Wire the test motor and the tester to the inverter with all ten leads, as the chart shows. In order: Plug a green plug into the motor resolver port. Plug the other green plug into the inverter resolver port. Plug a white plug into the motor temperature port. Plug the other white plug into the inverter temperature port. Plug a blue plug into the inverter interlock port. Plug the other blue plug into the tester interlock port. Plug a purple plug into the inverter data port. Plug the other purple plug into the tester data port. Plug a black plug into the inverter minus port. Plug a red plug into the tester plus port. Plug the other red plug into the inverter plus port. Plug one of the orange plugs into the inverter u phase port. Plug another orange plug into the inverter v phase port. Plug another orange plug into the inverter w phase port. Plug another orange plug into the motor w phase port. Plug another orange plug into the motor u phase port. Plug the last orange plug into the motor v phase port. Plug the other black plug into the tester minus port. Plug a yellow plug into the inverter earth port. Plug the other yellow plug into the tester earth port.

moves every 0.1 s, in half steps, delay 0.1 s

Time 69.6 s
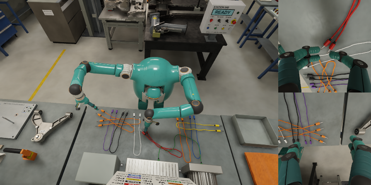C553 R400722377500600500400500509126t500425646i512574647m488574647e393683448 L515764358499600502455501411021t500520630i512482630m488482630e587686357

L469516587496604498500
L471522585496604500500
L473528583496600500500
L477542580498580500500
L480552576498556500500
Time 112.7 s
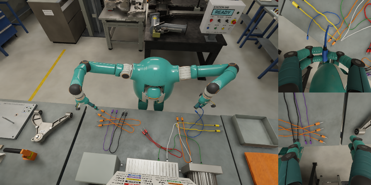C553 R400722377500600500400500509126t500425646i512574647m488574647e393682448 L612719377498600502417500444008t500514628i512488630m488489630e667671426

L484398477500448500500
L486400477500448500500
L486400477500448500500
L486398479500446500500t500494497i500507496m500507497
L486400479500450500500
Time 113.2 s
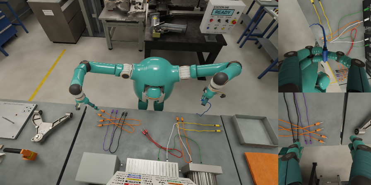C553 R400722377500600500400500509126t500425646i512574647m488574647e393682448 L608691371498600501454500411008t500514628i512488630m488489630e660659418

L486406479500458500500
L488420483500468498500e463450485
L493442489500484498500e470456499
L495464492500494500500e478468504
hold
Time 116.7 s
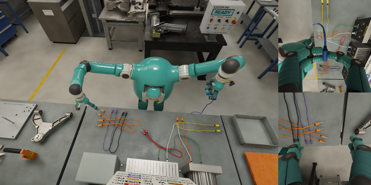C553 R400722377500600500400500509126t500425646i512574647m488574647e393682448 L605666366498600500487500401008t500514628i512488629m488489630e650645413

hold
hold
hold
hold
hold
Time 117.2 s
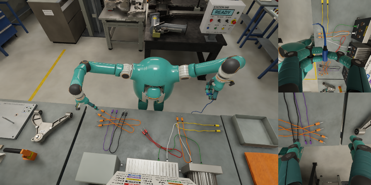C553 R400722377500600500400500509126t500425646i512574647m488574647e393682448 L605666366498600500487500401008t500514628i512488629m488489630e650645413

hold
hold
hold
hold
hold
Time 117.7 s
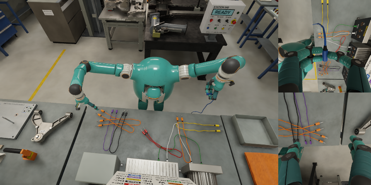C553 R400722377500600500400500509126t500425646i512574647m488574647e393682448 L605666366498600500487500401008t500514628i512488629m488489630e650645413

hold
hold
hold
hold
hold
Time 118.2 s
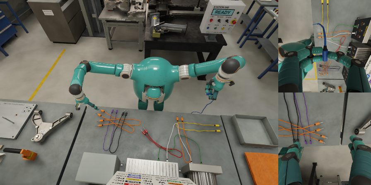C553 R400722377500600500400500509126t500425646i512574647m488574647e393682448 L605666366498600500487500401008t500514629i512488629m488489630e650645413

hold
hold
hold
hold
hold
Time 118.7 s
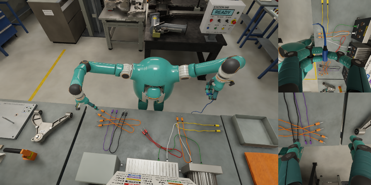C553 R400722377500600500400500509126t500425646i512574647m488574647e393682448 L605666366498600500487500401008t500514629i512488629m488489630e650645413

hold
hold
hold
hold
hold
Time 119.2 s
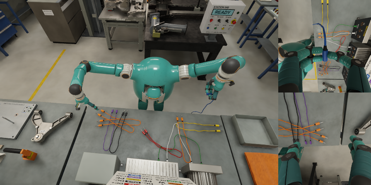C553 R400722377500600500400500509126t500425646i512574647m488574647e393682448 L605666366498600500487500401008t500514629i512488629m488489630e650645413

hold
hold
hold
hold
hold
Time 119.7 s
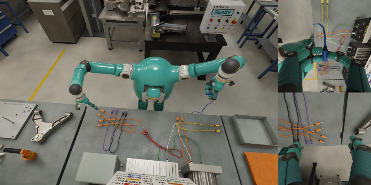C553 R400722377500600500400500509126t500425646i512574647m488574647e393682448 L605666366498600500487500401008t500514629i512488629m488489630e650645413

hold
hold
hold
hold
hold
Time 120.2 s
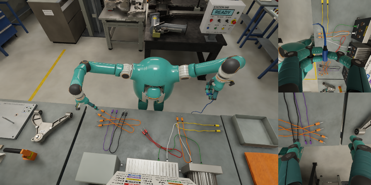C553 R400722377500600500400500509126t500425646i512574647m488574647e393682448 L605666366498600500487500401008t500514629i512488629m488489630e650645413

hold
hold
hold
hold
hold
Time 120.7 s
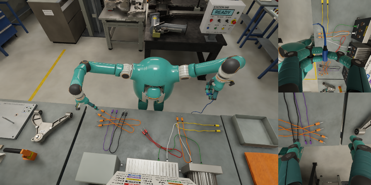C553 R400722377500600500400500509126t500425646i512574647m488574647e393682448 L605666366498600500487500401008t500514629i512488629m488489630e650645413

hold
hold
hold
hold
hold
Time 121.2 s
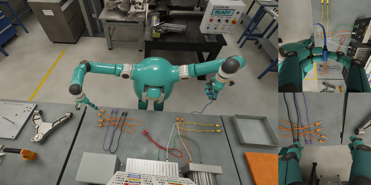C553 R400722377500600500400500509126t500425646i512574647m488574647e393682448 L605666366498600500487500401008t500514629i512488629m488489630e650645413

hold
hold
hold
hold
hold
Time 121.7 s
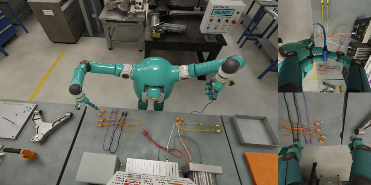C553 R400722377500600500400500509126t500425646i512574647m488574647e393682448 L605666366498600500487500401008t500514629i512488629m488489630e650645413

hold
hold
hold
hold
hold
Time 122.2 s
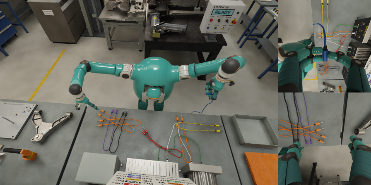C553 R400722377500600500400500509126t500425646i512574647m488574647e393682448 L605666366498600500487500401008t500514629i512488629m488489630e650645413

hold
hold
hold
hold
hold
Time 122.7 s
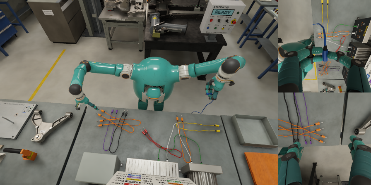C553 R400722377500600500400500509126t500425646i512574647m488574647e393682448 L605666366498600500487500401008t500514629i512488629m488489630e650645413

hold
hold
hold
hold
hold
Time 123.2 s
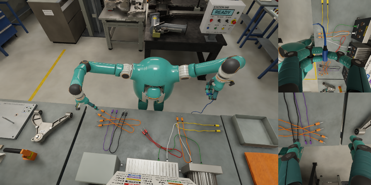C553 R400722377500600500400500509126t500425646i512574647m488574647e393682448 L605666366498600500487500401008t500514629i512488629m488489630e650645413

hold
hold
hold
hold
hold
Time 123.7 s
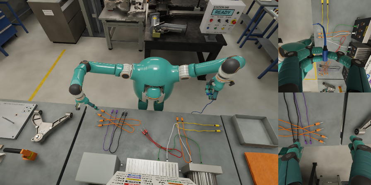C553 R400722377500600500400500509126t500425646i512574647m488574647e393682448 L605666366498600500487500401008t500514629i512488629m488489630e650645413

hold
hold
hold
hold
hold
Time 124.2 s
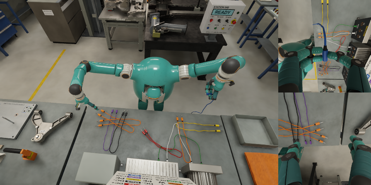C553 R400722377500600500400500509126t500425646i512574647m488574647e393682448 L605666366498600500487500401008t500514629i512488629m488489630e650645413

hold
hold
hold
hold
hold
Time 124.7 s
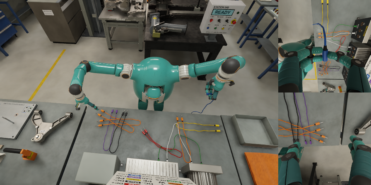C553 R400722377500600500400500509126t500425646i512574647m488574647e393682448 L605666366498600500487500401008t500514629i512488629m488489630e650645413

hold
hold
hold
hold
hold
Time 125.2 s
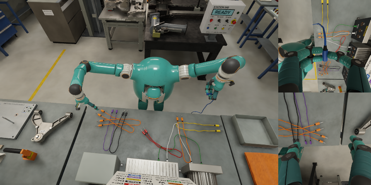C553 R400722377500600500400500509126t500425646i512574647m488574647e393682448 L605666366498600500487500401008t500514629i512488629m488489630e650645413

hold
hold
hold
hold
hold
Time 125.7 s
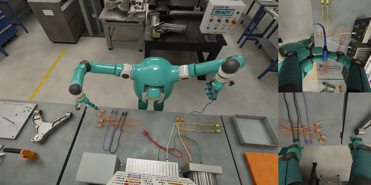C553 R400722377500600500400500509126t500425646i512574647m488574647e393682448 L605666366498600500487500401008t500514629i512488629m488489630e650645413

hold
hold
hold
hold
hold
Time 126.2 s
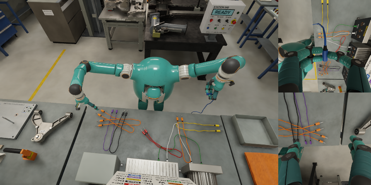C553 R400722377500600500400500509126t500425646i512574647m488574647e393682448 L605666366498600500487500401008t500514629i512488629m488489630e650645413

hold
hold
hold
hold
hold
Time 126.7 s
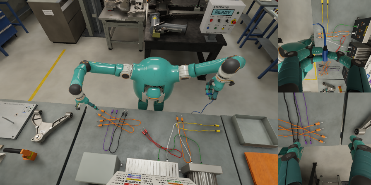C553 R400722377500600500400500509126t500425646i512574647m488574647e393682448 L605666366498600500487500401008t500514629i512488629m488489630e650645413

hold
hold
hold
hold
hold
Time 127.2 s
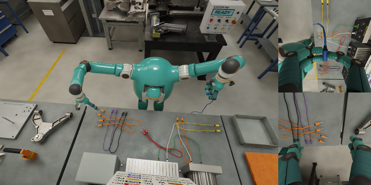C553 R400722377500600500400500509126t500425646i512574647m488574647e393682448 L605666366498600500487500401008t500514629i512488629m488489630e650645413

hold
hold
hold
hold
hold
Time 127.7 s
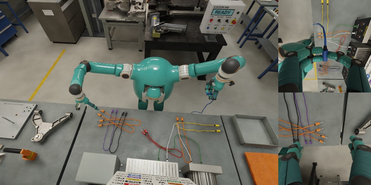C553 R400722377500600500400500509126t500425646i512574647m488574647e393682448 L605666366498600500487500401008t500514629i512488629m488489630e650645413

hold
hold
hold
hold
hold
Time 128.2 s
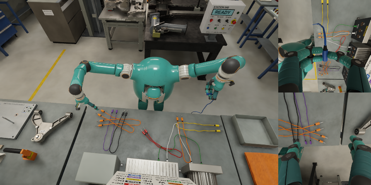C553 R400722377500600500400500509126t500425646i512574647m488574647e393682448 L605666366498600500487500401008t500514629i512488629m488489630e650645413

hold
hold
hold
hold
hold
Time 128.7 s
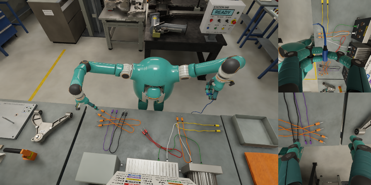C553 R400722377500600500400500509126t500425646i512574647m488574647e393682448 L605666366498600500487500401008t500514629i512488629m488489630e650645413

hold
hold
hold
Lt500494498i500507497m500507496
hold
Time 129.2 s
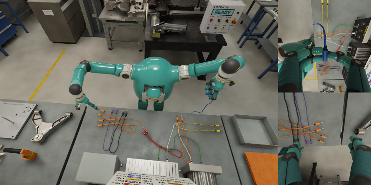C553 R400722377500600500400500509126t500425646i512574647m488574647e393682448 L605666366498600500487500401008t500514629i512488629m488489630e650645413

hold
hold
Lt500492496i500506497
hold
hold
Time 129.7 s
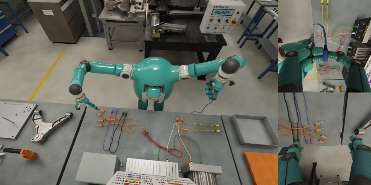C553 R400722377500600500400500509126t500425646i512574647m488574647e393682448 L605666366498600500487500401008t500515630i512489629m488490629e650645413

hold
hold
hold
hold
hold
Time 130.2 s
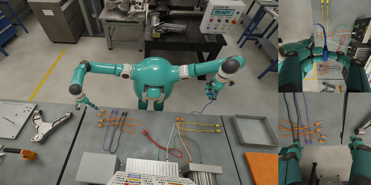C553 R400722377500600500400500509126t500425646i512574647m488574647e393682448 L605666366498600500487500401008t500514630i512489629m488490629e650645413

hold
hold
hold
hold
hold
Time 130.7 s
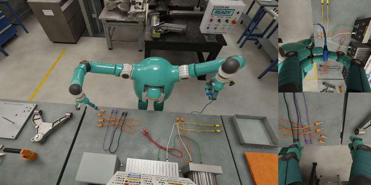C553 R400722377500600500400500509126t500425646i512574647m488574647e393682448 L605666366498600500487500401008t500514630i512489629m488490629e650645413

hold
hold
Lt500492495m500506497
hold
hold
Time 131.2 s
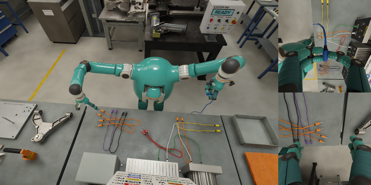C553 R400722377500600500400500509126t500425646i512574647m488574647e393682448 L605666366498600500487500401008t500514630i512489629m488490629e650645413

hold
hold
hold
hold
hold
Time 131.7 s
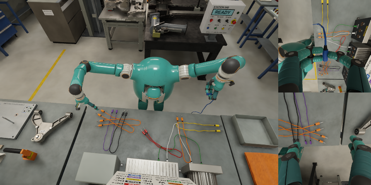C553 R400722377500600500400500509126t500425646i512574647m488574647e393682448 L605666366498600500487500401008t500514629i512489629m488490629e650645413

hold
hold
hold
Lm500505498
hold
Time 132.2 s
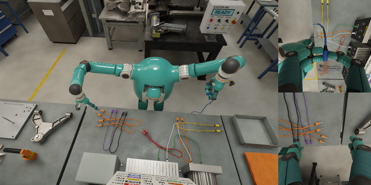C553 R400722377500600500400500509126t500425646i512574647m488574647e393682448 L605666366498600500487500401008t500514629i512489629m488490629e650645413

hold
hold
hold
hold
hold
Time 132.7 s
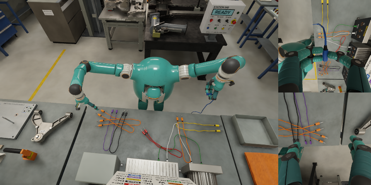C553 R400722377500600500400500509126t500425646i512574647m488574647e393682448 L605666366498600500487500401008t500514629i512489629m488490630e650645413

hold
hold
hold
hold
hold
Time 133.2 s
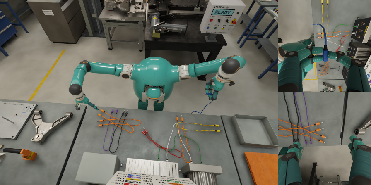C553 R400722377500600500400500509126t500425646i512574647m488574647e393682448 L605666366498600500487500401008t500514629i512489629m488490630e650645413

hold
hold
L500498500498498500500
L502498500496496500500
L504494500492492501500
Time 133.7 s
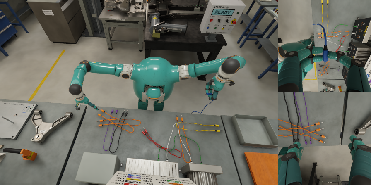C553 R400722377500600500400500509126t500425646i512574647m488574647e393682448 L605666366498600500488500401008t500514629i512489629m488490630e650645413

L504492500488488501500
L504490500484484501500e512514505
L504486500482480504500e514518505
L508482499480476506500e515518507
L508478501476474506500e515516511
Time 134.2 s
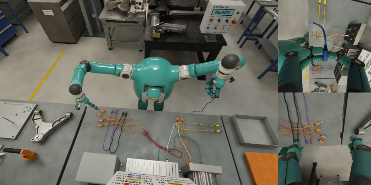C553 R400722377500600500400500509126t500425646i512574647m488574647e393682448 L606664365497599488500488401008t500514629i512489630m488489630e653647415

L508474503475472508500e517518511
Re500500500 L508468503473472512500e515518509
L512464501471470515500e513518509
L512458503471468517500e513516511
L511450507469466519500e511512513
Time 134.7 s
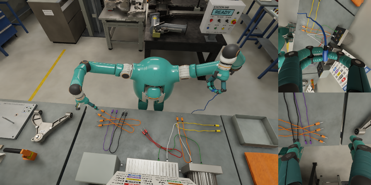C553 R400722377500600500400500509126t500425646i512574647m488574647e393682448 L609656365494593463528466410008t500514629i512489630m488489630e657652418

L513446509468466521500t500491495i500505498m500505498e509508515
L513442511468468523500e509510513
L513436515466470527500e507506513
L513434517466470529500
L514430521467472531500
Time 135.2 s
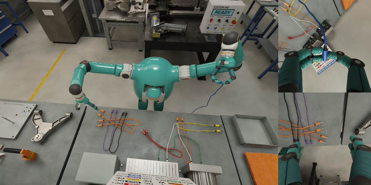C553 R400722377501600500400500509126t500425646i512574647m488574647e393682449 L612640367492575435562452437008t500514629i512488630m488489630e659655421

L514426525469474531500
L514424527469476533500
L515426529469480533500e498498498
L515426533471482533500
L515428533473484532500
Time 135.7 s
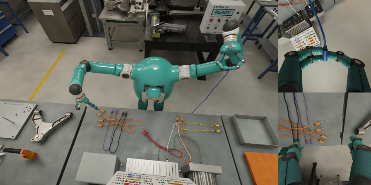C553 R400722377500600500400500509126t500425646i512574647m488574647e393682448 L616619374491549413587461469008t500514629i512488630m488489630e660654424

L513430537473488532500
L513436537474490530500
L513440535476492528500e492486495
L511444531480494526500e490484495
L508452527484494521500
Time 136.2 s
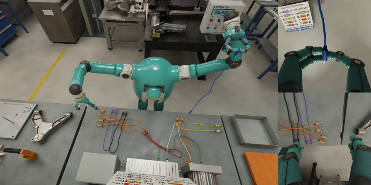C553 R400722377500600500400500509126t500425646i512574647m488574647e393682448 L620600383490524403598484486008t500514629i512488630m488489631e658651424

L506460528485496517500
L506468524487498515500
L505478516491498511500
L503486508495498506500
L500492504
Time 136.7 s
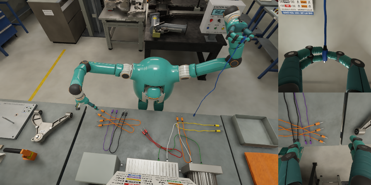C553 R400722377500600500400500509126t500425646i512574647m488574647e393682448 L622590390491511401600498490008t500514629i512488630m488489631e656648424

L500498502
L500500500498500500500
Lt500492495i500507496m500506497
hold
hold
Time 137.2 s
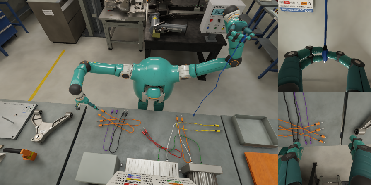C553 R400722377500600500400500509126t500425646i512574647m488574647e393682448 L622589390491508401600500491008t500514629i512488630m488489631e656648424

L496500498502500500500
L492500497
L483500493502500500500
L477500490502500500500
L469500487504500500500
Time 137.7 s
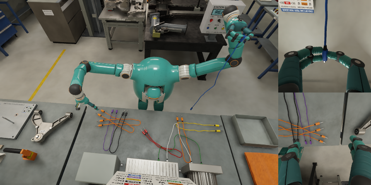C553 R400722377500600500400500509126t500425646i512574647m488574647e393682448 L620589389491510401600500491008t500514629i512488630m488489631e655647423

L463500485504500500500
L456500482504500500500
L450500480506500499500
L446500479506500499500
L444500477506500499500
